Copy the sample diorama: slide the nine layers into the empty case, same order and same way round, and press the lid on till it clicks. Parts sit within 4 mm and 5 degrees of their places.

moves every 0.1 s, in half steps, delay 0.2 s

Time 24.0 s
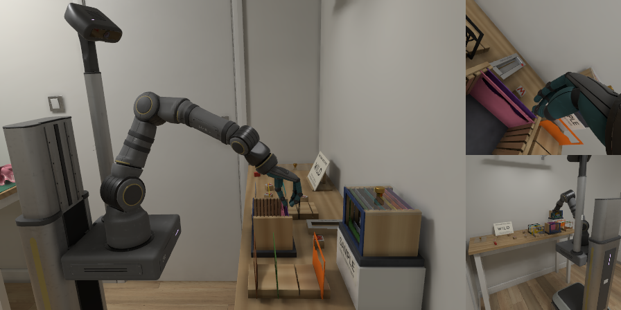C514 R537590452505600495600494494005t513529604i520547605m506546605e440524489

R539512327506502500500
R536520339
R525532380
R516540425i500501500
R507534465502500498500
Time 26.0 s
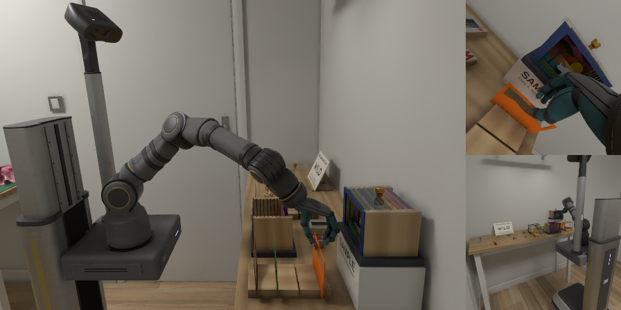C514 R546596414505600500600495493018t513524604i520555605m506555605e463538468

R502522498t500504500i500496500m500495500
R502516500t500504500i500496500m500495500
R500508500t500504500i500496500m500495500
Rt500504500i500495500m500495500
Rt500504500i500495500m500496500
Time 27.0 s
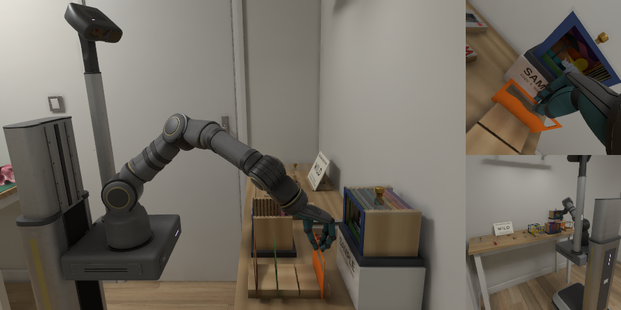C514 R546600414505600500600495492000t513531605i520544605m505544605e464539468

R500436500
R500428500
R500430498i500499500
R500446498t500502500
R500464498
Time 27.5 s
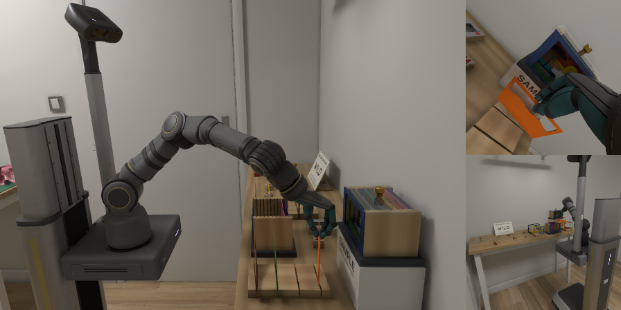C514 R546590414505600499600495492001t513532605i520546606m505544605e463538469

Rm500499500
Rt500502499i500499499m500498500
hold
hold
hold
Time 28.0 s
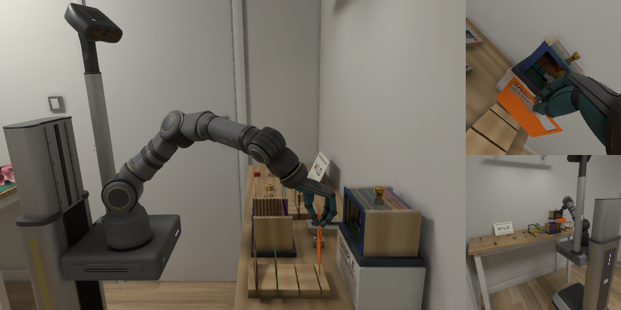C514 R546585414505600500600495492000t513532605i520546605m505543606e462537468

hold
R500484500500496502500
R500466502500492502500
R499432510500482502500
R492408525500476502500
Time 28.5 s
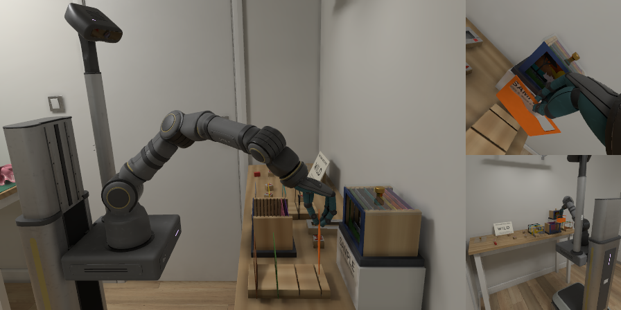C514 R546584414505600500600495493000t513532605i520546605m505543606e462537468

R481412564500476502500
R468434605e448450558
R460464639500490502500
R453482654
R450494660
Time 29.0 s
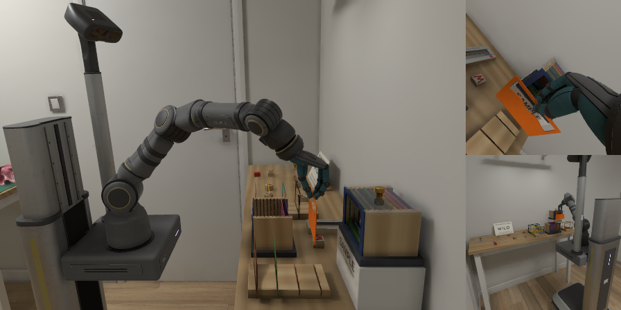C514 R544570424504600500600496505000t513532605i520546605m505543606e459533469

R450500660
R452502656e386456531
R455504644e399466512
R466514611
R478524574
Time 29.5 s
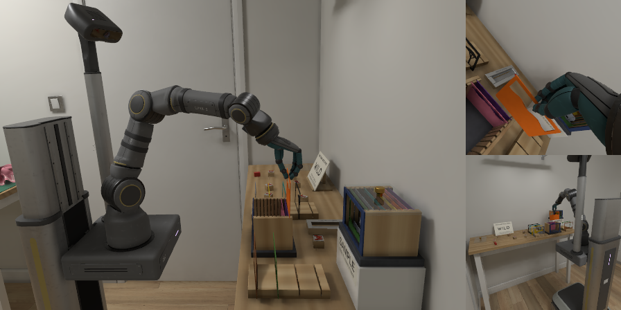C514 R535568453504600499600496506000t513532605i520546605m505543606e438521482

R489524539
hold
hold
hold
hold
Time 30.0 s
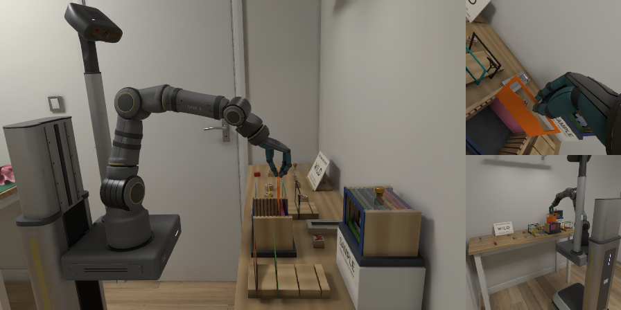C514 R531572465503600500600497506000t513532605i520546605m505543606e428519482

hold
R500500498500498498500
hold
R500500498498496496500
R502500498498496496500
hold
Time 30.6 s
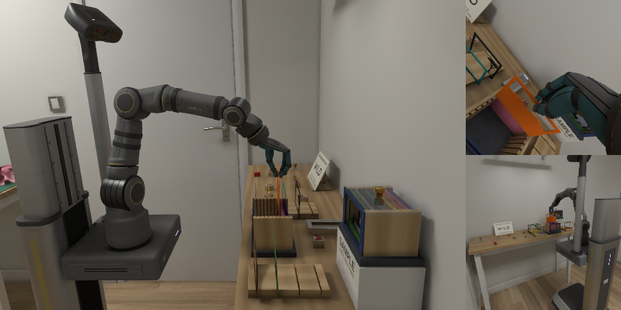C514 R531572466504600500600496507000t513532605i520546605m505543606e428518482

R502500500500498498500
R500500500
hold
hold
hold
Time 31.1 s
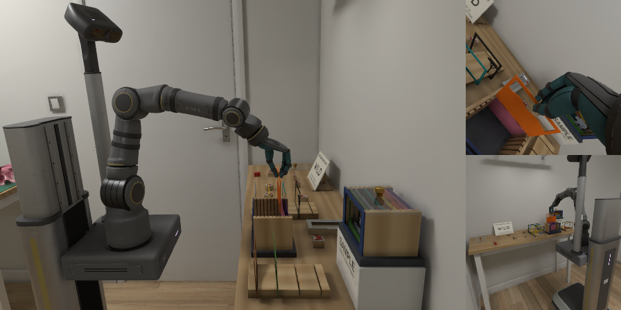C514 R531572466506600499599494509000t513532605i520546605m505543606e427518481

R500502498
R500506498
R500508498
R502508498
R502508498
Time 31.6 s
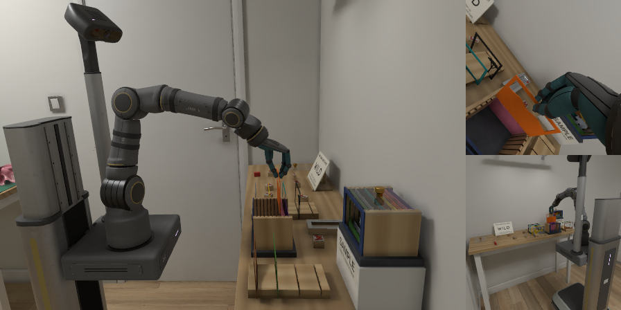C514 R531572466506600499599494509000t513532605i520546605m505543606e427518480

R502510498
hold
hold
R500502500
hold
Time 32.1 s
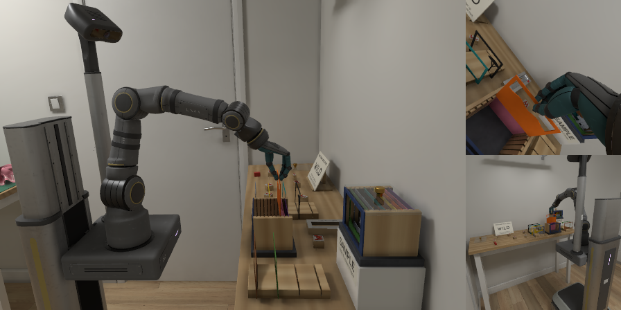C514 R531574465506600499599494509000t513532605i520546605m505543606e428518480

hold
hold
R500510498
R500524498
R500550498
R502572498
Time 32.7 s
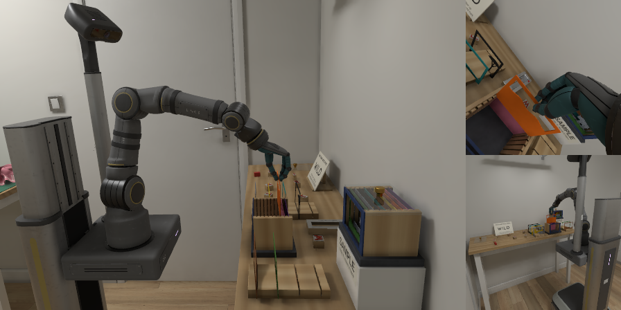C514 R531575466506600499599494509000t513532605i520546605m505543606e428518480

R502590498
R502594498
R500580498
R500562498
R500536498
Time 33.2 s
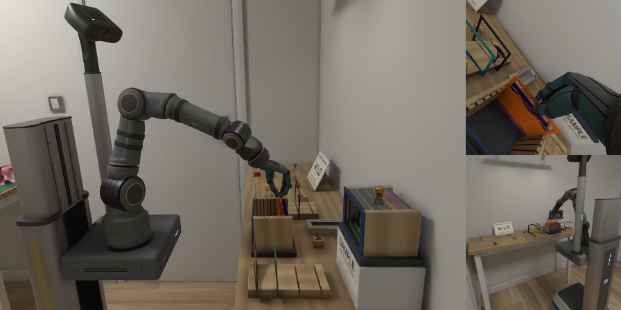C514 R531589466506600499599494509000t513532605i520546605m505543606e431519482

hold
hold
R500502500
hold
hold
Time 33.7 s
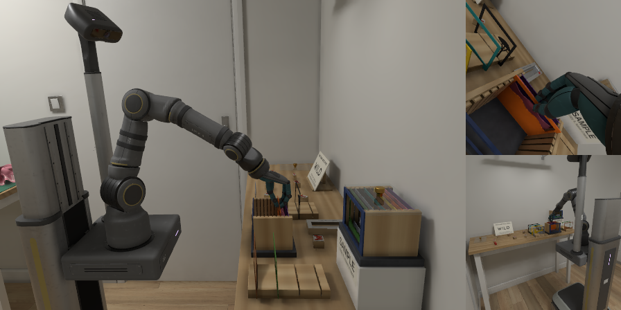C514 R531595465506600499599494509000t513532605i520546605m505543606e434520483

R500482498t500501500
R497466490m500499500
R482462453500504500500t500499500i500501500m500501500
R463468413500508500500t500499500i500502500m500502500e469488462
R446482372502512500500t500498500i500502500m500502500
R434492349502514502500t500497500i500502500m500501499
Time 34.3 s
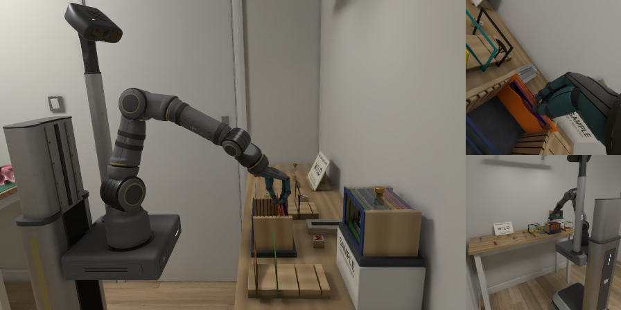C514 R530591463506600499599494508002t513532605i520547605m505545606e432519481

R429500337502516502500t500493500i500506500m500507499
R429504333500516502500i500506500m500509499
R432510339500516502500i500505500
R437518350500514502500
R453530389500512500500
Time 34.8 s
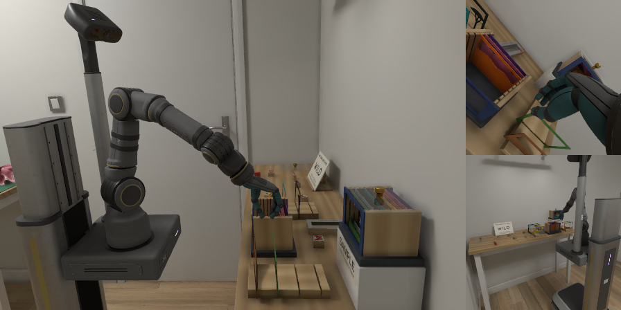C514 R518590434506600500600494499015t513525605i520553605m505552605e428518473

R471540430
R485534467500504500500
hold
hold
hold
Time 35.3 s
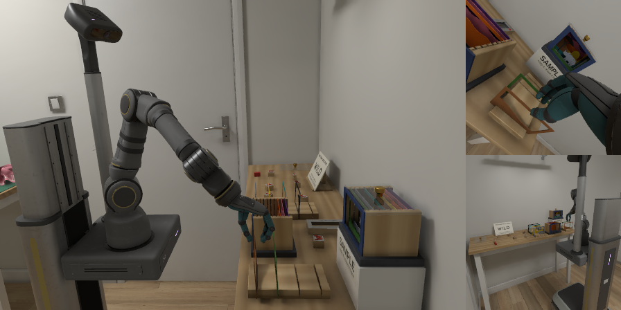C514 R510595417505600500600495493018t513524605i520555605m505555605e435520472

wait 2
R498504498t500506500i500495500m500496500
R494508498500502500500
R494514498t500506500i500495500m500496500
R496516498t500506500i500495500m500495500
R498518500t500505500i500495500
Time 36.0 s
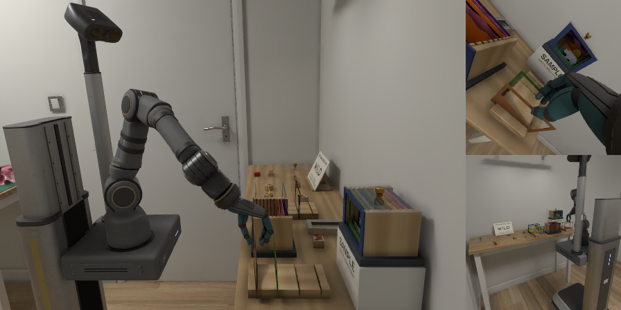C514 R510596417505600500600495492012t513528605i520551605m505552605e436520472

R500518500t500505500i500495500m500495500
R500514500t500505500i500494500m500495500
Rt500501500i500498500m500495500
Rt500503499i499498499m500500499
Ri499498499
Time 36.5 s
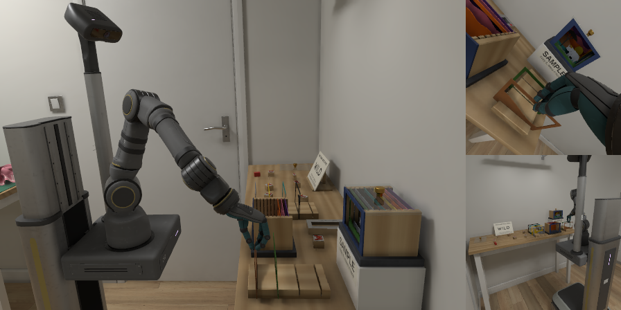C514 R509599417505600500600495492000t513534605i521546606m505546605e437520472

Ri500500499
R502500498
R502490498e500500506
R502476500
R502454500
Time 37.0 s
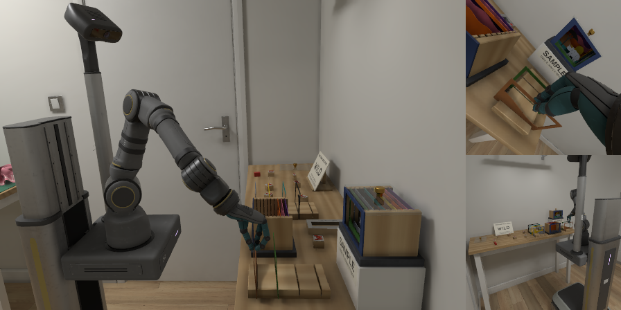C514 R509600417505600500600495492000t513533605i520543606m505546604e437520472

R500436500
R500428500
R500432498
R500448498
R500464498
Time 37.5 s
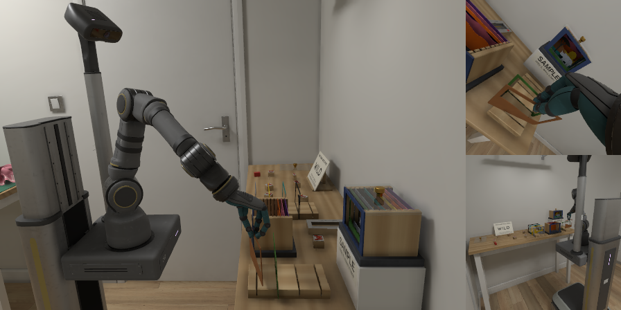C514 R509590417505600499600495492000t512533605i520543606m505547605e433519472

hold
hold
hold
hold
hold
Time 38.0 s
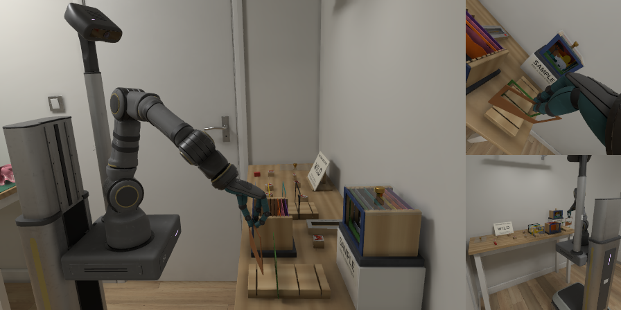C514 R509585417505600500600495492000t512533605i520542606m505547605e429518471

R502484500500506502500
R500470502498512504500
R500456506498518504500
R504450506498522504500
R506446506498524502500
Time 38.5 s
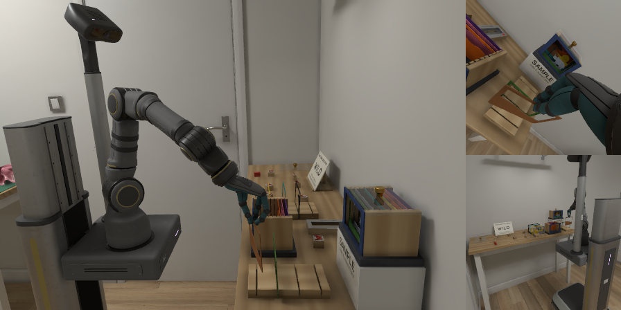C514 R509582417504600499599496488000t512533605i520542606m505547605e427518470

R509442507498524502500
R512442523496522504500
R523450562498520504500
R536462604498516502500
R546476635
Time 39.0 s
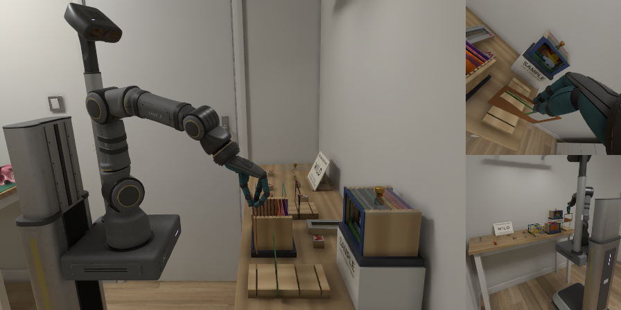C514 R510572419501600498597498474000t512533605i520542606m505547605e416517463

R550486651
R552494657
R552498655
R549500649
R542506631
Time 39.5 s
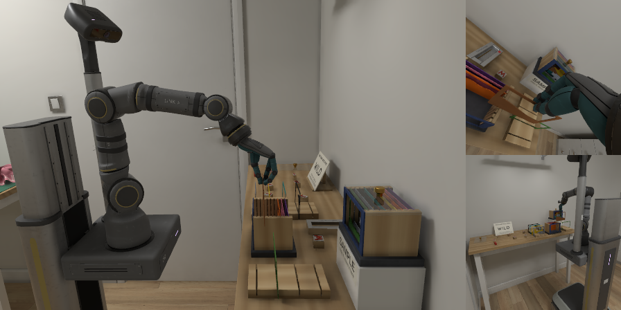C514 R518568445500600497595499469000t512533605i520543606m505547605e415517465

R531516596
R518522557
R510518527
hold
hold
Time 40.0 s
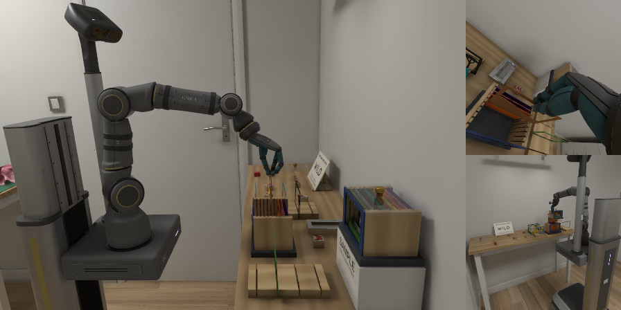C514 R525570465500600497595499469000t512533605i520543606m505547605e421517471

hold
hold
hold
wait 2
R502500496
hold
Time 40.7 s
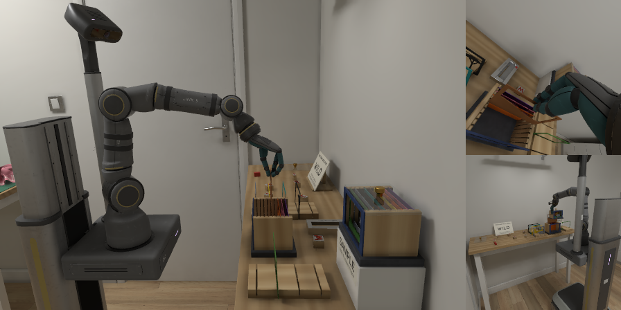C514 R525571466500600497595499469000t512533605i520543606m505547605e421517471

hold
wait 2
R500504500500498500500
R500508500500496500500
R500510498
R500510498
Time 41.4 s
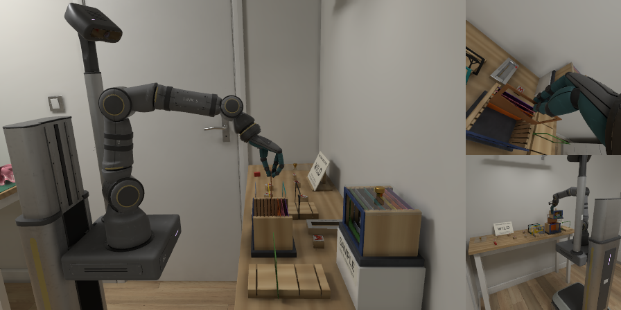C514 R525571466500600497595499469000t512533605i520543606m505547605e422517471

R500510498
R502510500
R502508500
hold
hold
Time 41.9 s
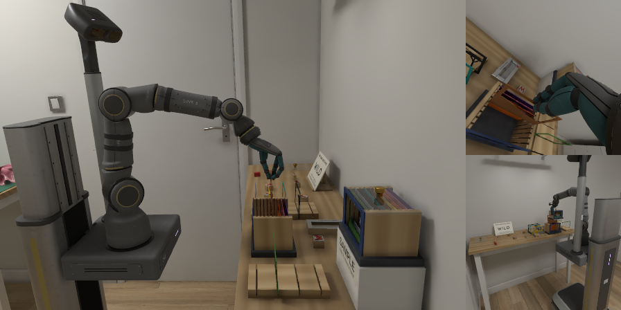C514 R525573466500600497595499470000t512533605i520543606m505547605e421517471

hold
R500510498
R500524498500498500500
R500550498
R500574498
R500592498
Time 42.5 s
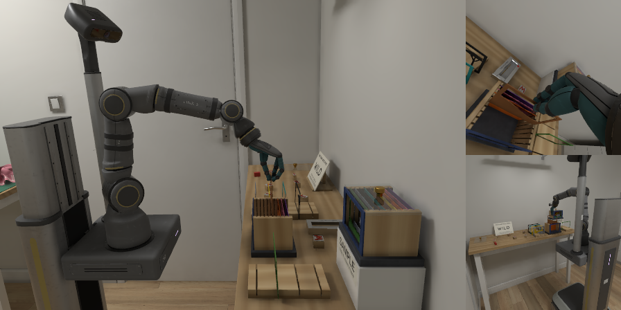C514 R525575466501600497596499471000t512533605i520543606m505547605e422517471

R500596498502500500500
R500582498
R500562498
R500538498
hold
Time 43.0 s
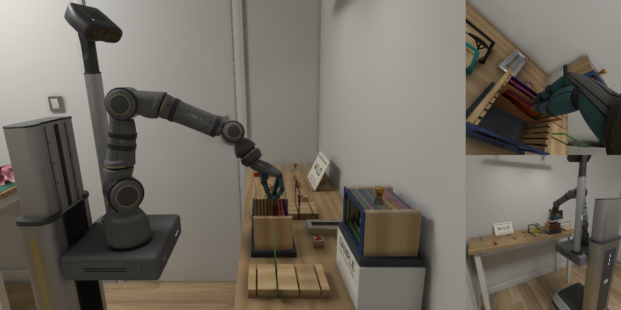C514 R525590466500600497596499471000t512533605i520543606m505547605e426517473

hold
hold
hold
R502482502t501503499i500502500m500499500
R505468510500498500500t500501500i500501500
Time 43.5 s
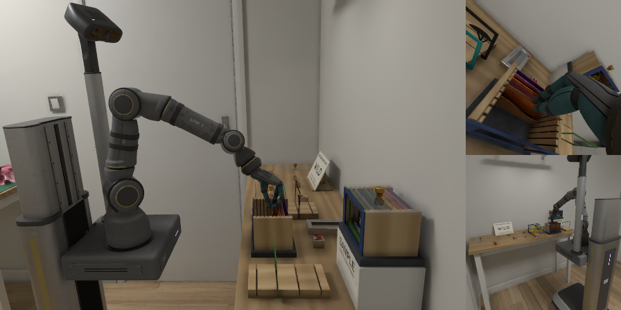C514 R525595465501600498596499471000t512533605i520543606m505547605e427518474

R517462543500494500500t500499500m500501500
R530468584502488500500t500499500i500502501m500502500
R546480625502484498500t501498500i500505502m500503500
R554492650502480496500t501498500i500506501m500503500
R556500662502480496500t501493499i500510500m500508500e551520562
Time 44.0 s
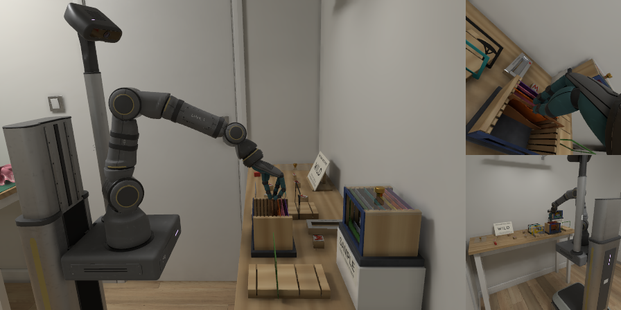C514 R528590473501600498597499474002t512531605i520543606m505548605e427518475

R559504666502478494500t500493499i500511500m500508500e553526570
R556510662502480496500m500505500
R551518649502480496500i501504499m500501501
R538532609502486496500m500499500
R523540566
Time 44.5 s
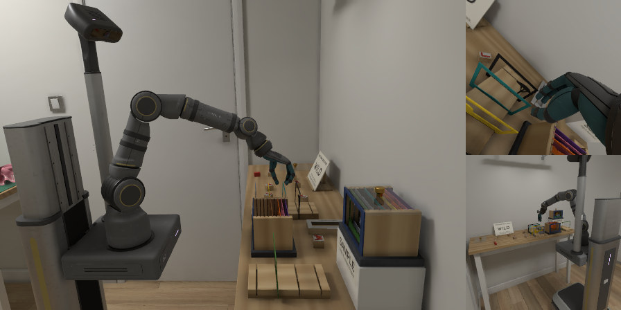C514 R539590503503600499599496487019t512524604i519555606m505556605e436521486

R510534529m500499500
hold
hold
hold
hold
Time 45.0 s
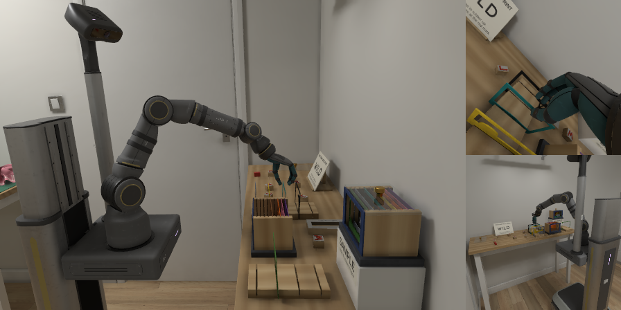C514 R543596514505600499600495492019t512524604i520555606m505555605e442526493

hold
R500508498t500505500i500494500m500495500
R498518500
R498524500i500494500m500495500
R500522500t500504500i500493500m500495500
R500514498t500504500i500494500m500495500
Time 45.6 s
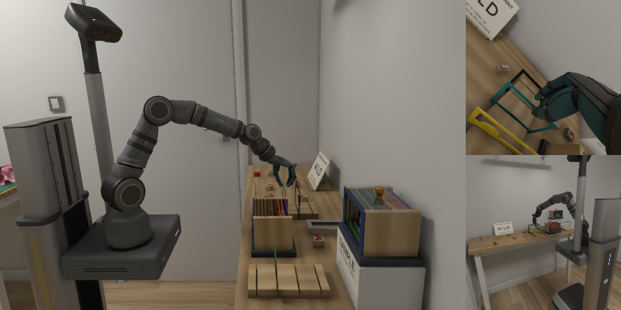C514 R543598514505600499600495492010t512527604i520550606m505551605e443526493

Rt500504500i499494499m500494500
Rt500504500m500494500
hold
Rt500501499m500500499
R500498498
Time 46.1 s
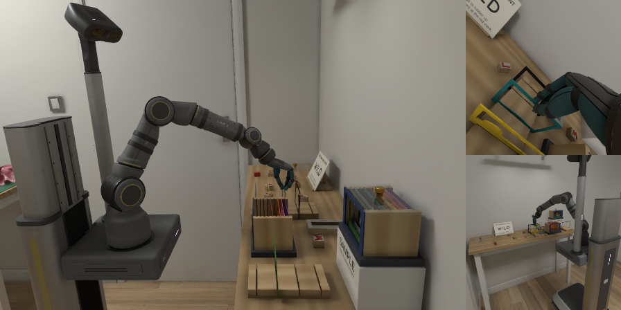C514 R543600514505600499600495492000t513531605i520543606m505543606e443527494

R500488498
R500474498i500499500
R500454498
R500436498
R500428498
R502430498
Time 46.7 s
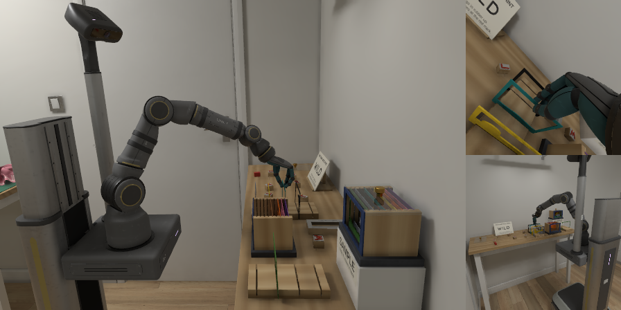C514 R543597514505600499600495492000t512531604i520543606m505544605e442526493

R502446498
R502464498
hold
R500490498
hold
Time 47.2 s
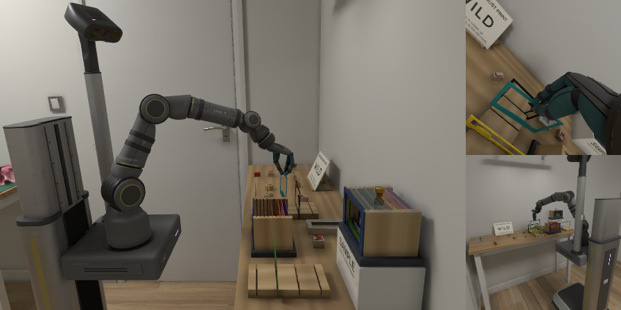C514 R543586514505600499600495492000t512531604i520543606m505544605e441524491

hold
hold
R500484498502502498500
R500466498502506496500
R495432490504510494500
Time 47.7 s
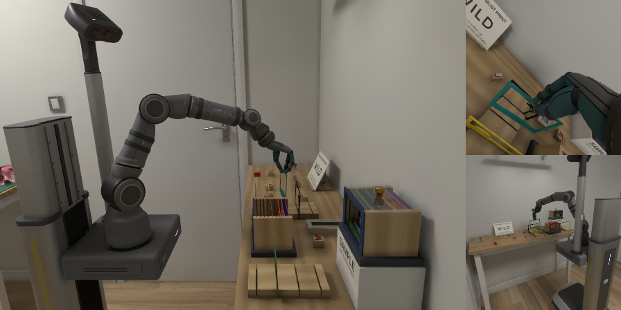C514 R543584514505600499600495492000t512531604i520543606m505544605e440524491

R490408477505514492500
R475412440505512492500
R460434401506508494500
R448462368
R441482352502502498500
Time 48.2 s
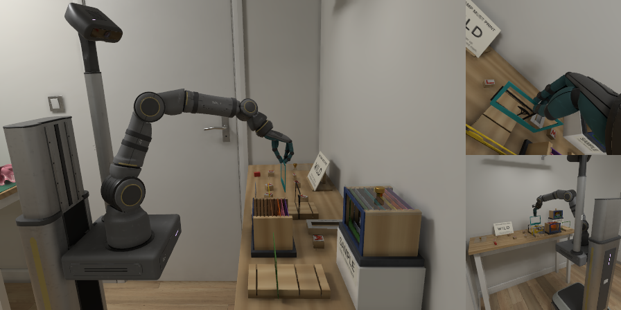C514 R542573512509600501599491486000t512531604i520543606m505544605e436522488

R438494348
R438498346
R439500352
R444504364
R458512397
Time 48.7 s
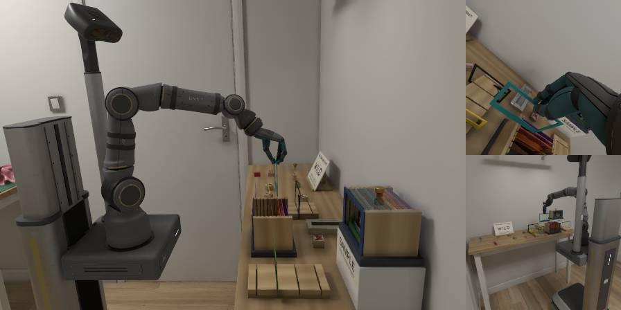C514 R531568485512599503598489484000t512531604i520543606m505544605e422517473

R473522432
R487520465
R495514484
hold
hold
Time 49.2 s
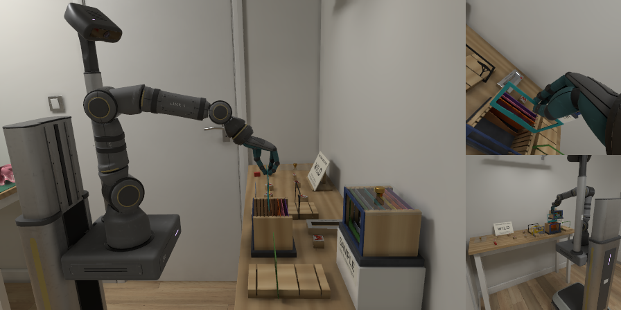C514 R523571467512599503598489484000t512531604i520543606m505544605e414517465

hold
hold
R502504500498502500500
R502506500
R502510500
